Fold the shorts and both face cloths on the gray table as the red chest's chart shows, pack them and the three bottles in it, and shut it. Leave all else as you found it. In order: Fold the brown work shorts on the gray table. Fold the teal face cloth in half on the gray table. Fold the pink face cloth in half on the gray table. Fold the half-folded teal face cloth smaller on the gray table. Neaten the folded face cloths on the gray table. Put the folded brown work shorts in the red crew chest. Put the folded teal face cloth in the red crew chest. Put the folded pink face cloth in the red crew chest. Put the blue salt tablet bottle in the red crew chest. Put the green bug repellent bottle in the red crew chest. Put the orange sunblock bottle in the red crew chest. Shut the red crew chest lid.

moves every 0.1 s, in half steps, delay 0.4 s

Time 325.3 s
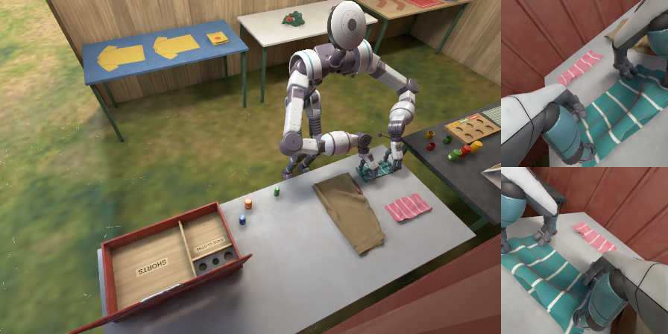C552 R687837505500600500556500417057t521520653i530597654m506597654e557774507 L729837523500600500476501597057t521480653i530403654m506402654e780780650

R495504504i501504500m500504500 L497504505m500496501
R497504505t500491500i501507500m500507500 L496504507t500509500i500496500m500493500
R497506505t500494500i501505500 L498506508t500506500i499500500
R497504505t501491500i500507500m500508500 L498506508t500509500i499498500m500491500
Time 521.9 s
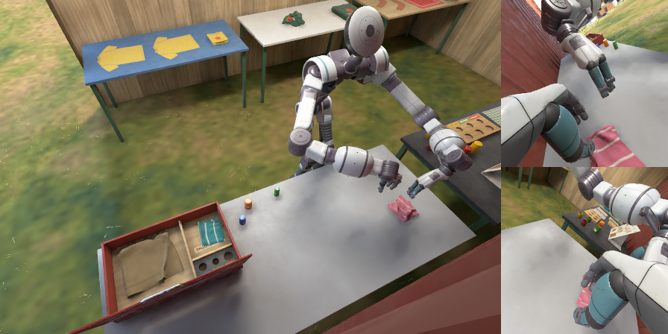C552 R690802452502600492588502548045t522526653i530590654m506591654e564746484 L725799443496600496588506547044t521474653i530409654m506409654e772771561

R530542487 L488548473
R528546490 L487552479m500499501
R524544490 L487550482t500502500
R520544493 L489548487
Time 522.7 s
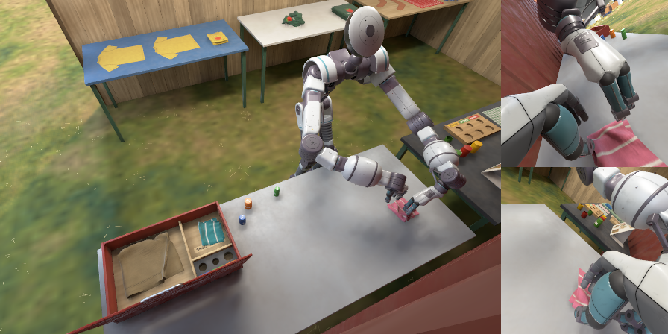C552 R704819446504599489587502550041t521528653i530588654m506589655e580754482 L721817429495600497587506550041t521472654i530411655m506411655e759773551

R508534498 L496536498
R505532498 L497536501
R503526499 L500530500
R503514499 L500518500
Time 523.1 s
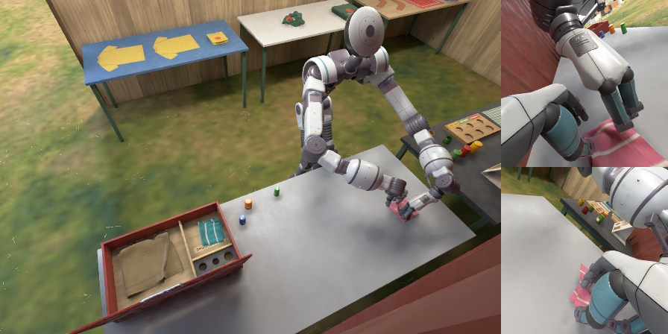C552 R707828445504599489587502550041t521528653i530588654m506589655e584758482 L720827427495600497587506550041t521473653i530411655m506411655e755776549

R502506501
hold
hold
hold
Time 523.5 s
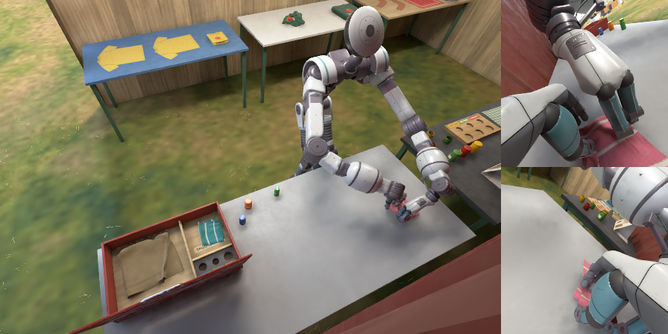C552 R708835444504599489587502550041t521528653i530588654m506589655e587762484 L719834427495600497587506550041t521472653i530411655m506411655e753779549

Lt500501500
L500502500
R500504500 L500504500
R501506498 L500506500
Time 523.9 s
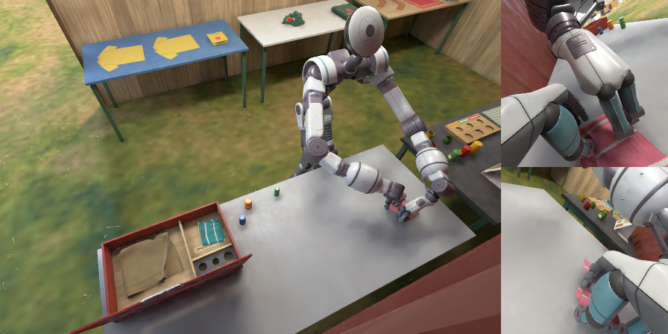C552 R708835444504599489587502550041t521528653i530588654m506589655e587762484 L719835427495600497587506550041t521472653i530411655m506411655e753779549

R501506498
R501504498 L500504500
R500506500
L500504500
Rt500501501i500500501m500498500 Lt501499500i500502500m500502500
Rt500502500i500500501m500499500 L501506498t501497499m500502499
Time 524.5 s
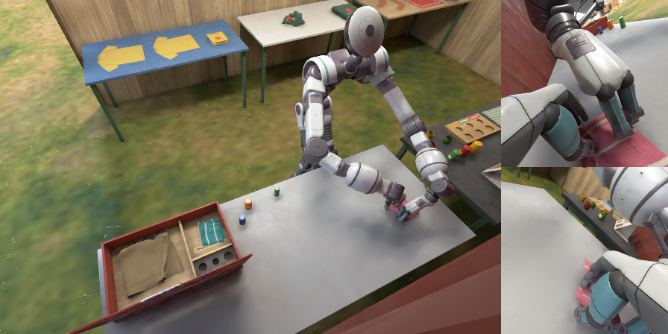C552 R709836444504599489587502550041t521528653i530588654m506589655e587762484 L719835427495600497587506550041t521472653i530411655m506411655e753779549

Rt501507499i500497499m500497499 Lt500499500
Rt500501500i500499500m500499500 Lt500498500i500502500m500501500
R499506497t500500501i500498500m500498500 Lt501494500i500504499m500502500
Rt500499500i500501500m500500501 Lt500499500i500502500
Rt500508498i500496499m500497499 Lt500498500i500503500
Rt500502500i501500500m500499500 Lt501493499i500506499m500503499
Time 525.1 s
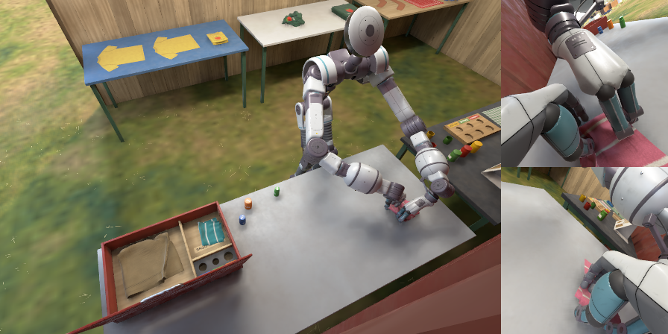C552 R709836444505599489587501550035t522531653i530586654m506587654e587762484 L719835427495600497587506550037t521471653i530413655m506414654e752779549

Rt500506499i500496500m500498499 Lt501489498i500508498m500504499
Rt500497501i500502501m500500501 Lt502482496i500511497m500506499
R498506499t500499501i500499501m500498501 L498504499m500505499
Rt500505499i500497500m500498500 L498504499t500493498i500505499
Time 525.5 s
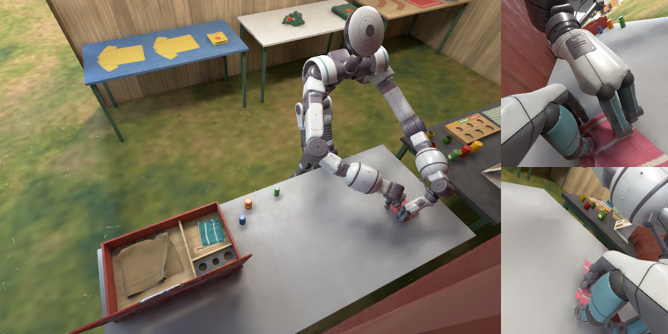C552 R709836444505599489587501550030t522534652i530584654m506585654e587762484 L719835427495600497587506550032t521469653i530417655m506415654e752779549

Rt499500500i500500501m500499500 Lt499501501i500500501m500502500
Rt500499500i500499500m500499500 Lt499505502i500498502
L501504498t499507502i500497501m500500501
Ri500501500 Li500499501m500500501
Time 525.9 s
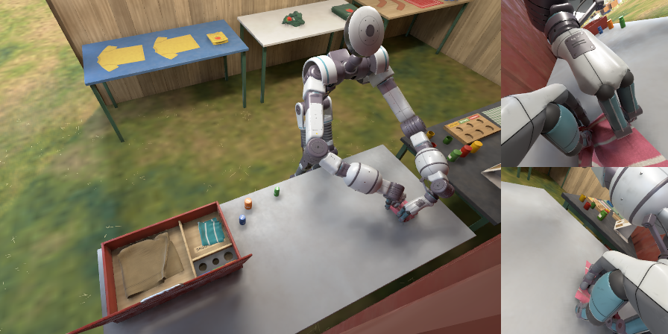C552 R709836444505599489587501550030t522533653i530583654m506584655e587762484 L719836427495600497587506550008t523452650i530428652m506421653e752779549

Lt500505502i500499501
L503506499t500505502i500499501
hold
hold
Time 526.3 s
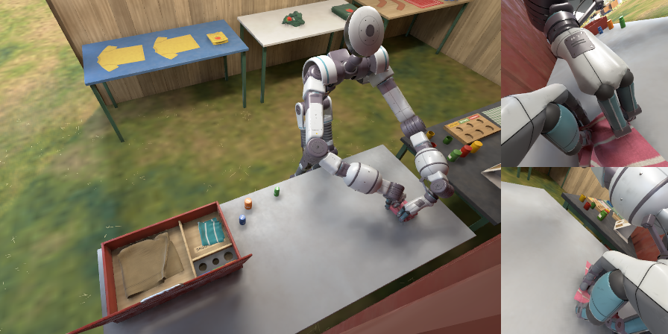C552 R709836444505599489587501550028t522534653i530582654m506582655e587762484 L719836427495600497587506550013t522457651i530425654m506422654e752779549

Rt500501500i500499500m500498499
Rt500502500m500499500 Lt500505501i500499500
Rt500507499i500496499m500497499 Lt500506501i500497500m500498500
Rt500501500i500498500m500499500 Lt499507501i500496500
Rt500504499i500498499m500498499 Lt499505502i500498501m500500501
Rt501511497i500493499m500496499 L502506501m500499500
Rt502520494i500488497m500493498 Lt500500501i500503499m500501499
R501506498t502518494i500488497 Lt501494499i500507498m500503499
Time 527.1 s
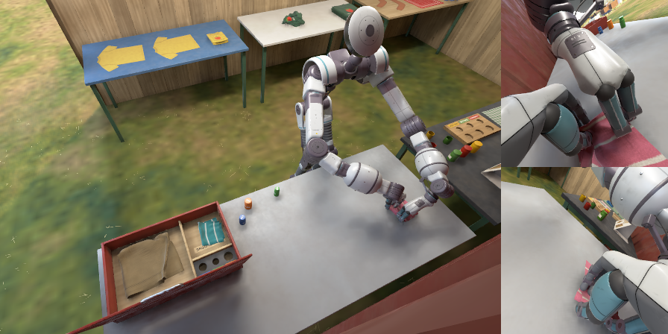C552 R709836444505599489587501550022t522538653i529580654m506580654e587763484 L719836427495600497587506550017t522459652i530422654m506421654e752779549

Rt501511497m500496499 Lt501496499
R501504498t500502500i500497499 Lt500499500i500502500
Rt499499501i500499500m500500501 Lt500502500
R498506499t499496502i500501501 Lt500503501i500498501m500500501
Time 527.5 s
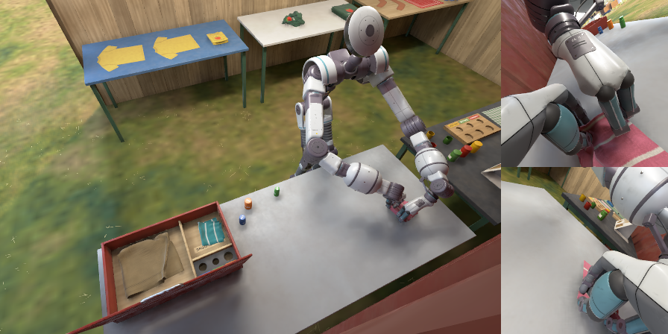C552 R708836444505599489587502550003t523550649i529572652m506575653e587763484 L719836427495600497587506550016t521458652i530423654m506421654e752779549

Rt499495502i500502501
Rt500495502i500503502 Lt500503501
R501508498t500496502m500500501 L501506498t500501501i500501500
Rt500496501m500501501
Rt500496501i500504501m500502501
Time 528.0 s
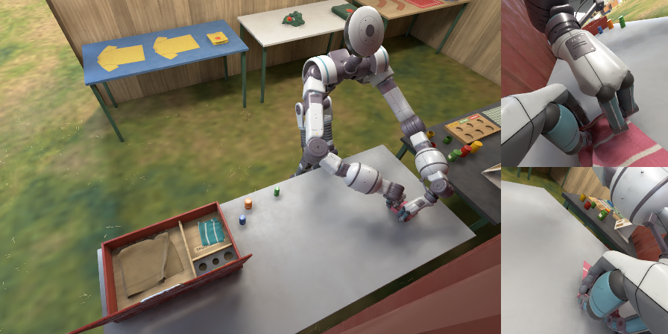C552 R709836444505599489587502550004t522548651i529571652m506574653e587763484 L719836427495600497587506550012t522457652i530425654m506424654e752779549

Rt500495501i500505502m500503501 Lm500501500
R498508499i501506502
Ri501506502 Lt500502500
Ri501507502m500502500
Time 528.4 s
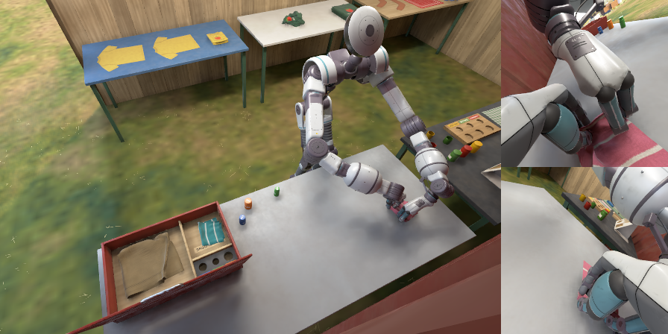C552 R709836444505599489587502550009t522543652i529571653m506574654e587763484 L719836427495600497587506550012t522457653i530426654m506424655e752779549

Rt500502500i500503501m500499500 Lt500501500i500501500m500501500
R500508500t500505500i500499501m500496500 Lt500495499i500504499m500502499
Lt501490497i500507497m500504498
Rt500505500i500498501m500495500 Lt501486496i500509497m500505498
Rt500504500i500497501m500495500
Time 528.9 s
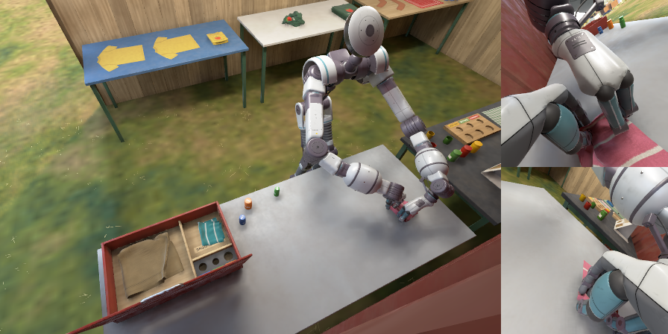C552 R708836444505599489587502550014t522540653i530573654m506576654e587763484 L719836427495600497587506550011t522457652i530426654m506424655e752779549

R499506497t499504500i500497501m500495500
Rt499505500i500496500m500495500
Rt499505500i500494500m500495500 L500506500i499507498m500503499
R498508499t500506500i500494500m500494500
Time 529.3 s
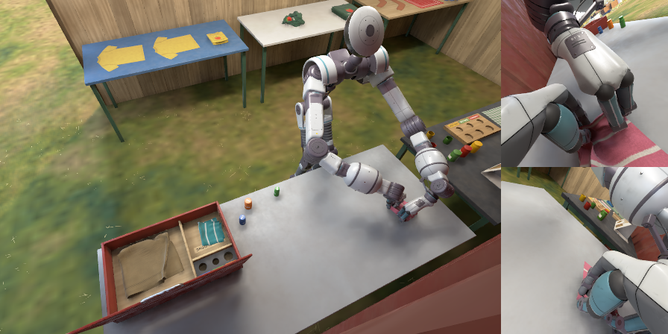C552 R709836444505599489587501550004t522546653i530569654m506570654e587763484 L719836427495600497587506550002t522451651i530430653m506428653e752779549

Rt500503499i500499499m500493499 Lt501490497
Rt500509497i500494498m500497498 L499508497m500503499
Rt501516495i500490497m501495497
Rt501522493i500486495m501494496 L501506498
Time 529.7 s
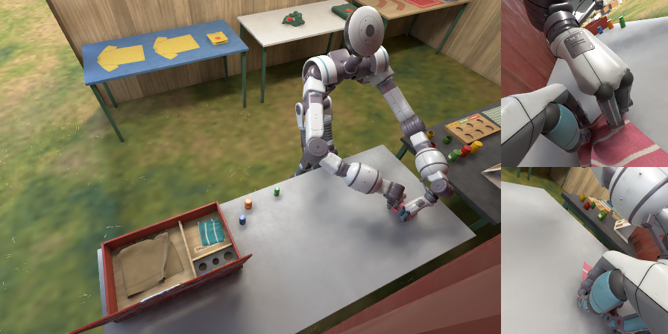C552 R709836444505599489587502550000t522547655i530565656m506566656e587763484 L719836427495600497587506550002t522451651i529431653m506428653e752779549

Rt502523493i499486495 Lm500504499
R498506499
Li500508498
Rm500492497 Lt501489497
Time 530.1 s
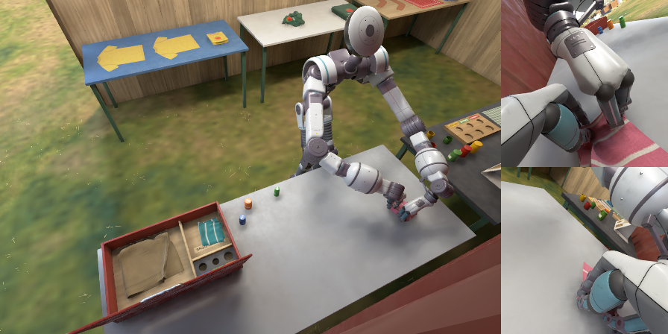C552 R709836444505599489587502550000t522547654i530564655m506565655e587763484 L719836427495600497587506550002t522451651i529430653m506428653e752779549

hold
Li500508497
Rt503522492i500486495 Lt501488496i500509497m500504499
R499504497 L501506498
R499494497i499487495 L500496500
